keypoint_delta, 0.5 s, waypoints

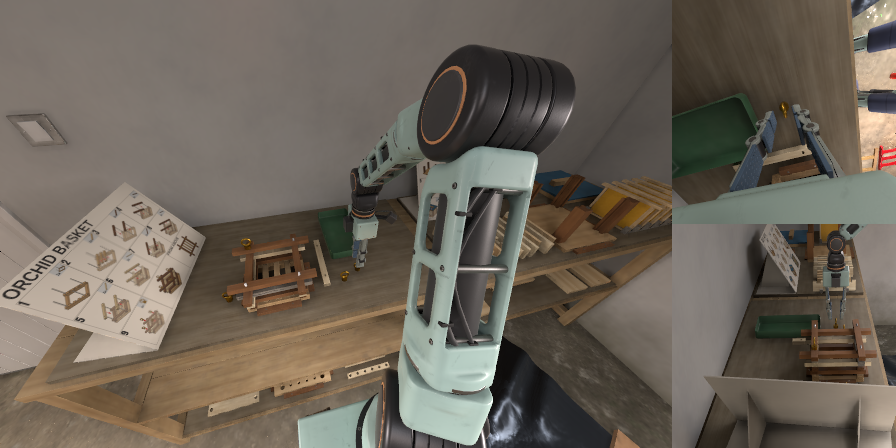R 73 551 493, -1 100 0, 21 0 -98, 31. Base. Camera 630, 0 64 77, 100 0 0

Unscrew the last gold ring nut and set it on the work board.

R436415499534501495464500505 B500500500
